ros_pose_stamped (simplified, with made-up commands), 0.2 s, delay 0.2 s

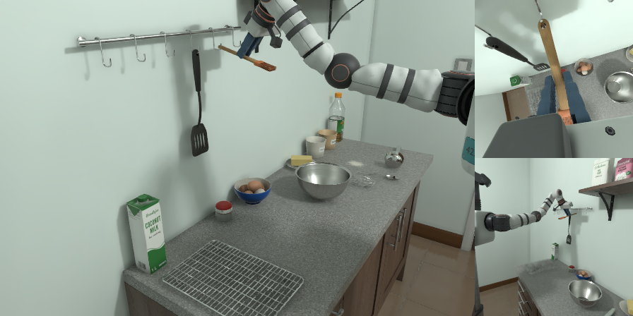R 513 -528 598, 43 -44 -79, -72 -69 -1, 17. Camera 680 589 721, -12 -92 -38, -99 14 -3
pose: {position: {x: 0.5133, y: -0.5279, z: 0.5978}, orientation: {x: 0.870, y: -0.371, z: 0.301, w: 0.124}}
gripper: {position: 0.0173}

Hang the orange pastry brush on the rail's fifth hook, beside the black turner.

pose: {position: {x: 0.5181, y: -0.5260, z: 0.5912}, orientation: {x: 0.850, y: -0.390, z: 0.329, w: 0.134}}
gripper: {position: 0.0000}
